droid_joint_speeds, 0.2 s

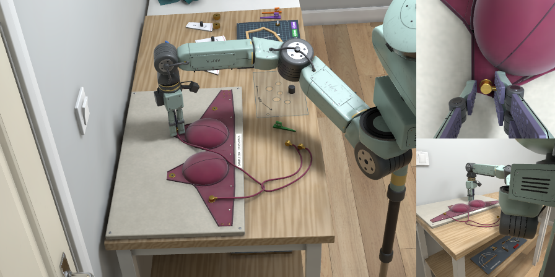R joints 69 110 -96 65 -69 93 167, 734 -366 38, 0 0 -100, -14 99 0, 24. Torso joints 575. Base. Camera 798 1261 1366, -7 -76 -65, -98 16 -8

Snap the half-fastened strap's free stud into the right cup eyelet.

[0.10, 0.16, 0.18, 0.07, 0.06, 0.21, -0.07, 0.67, 0.000, 0.000, 0.000, 0.00]
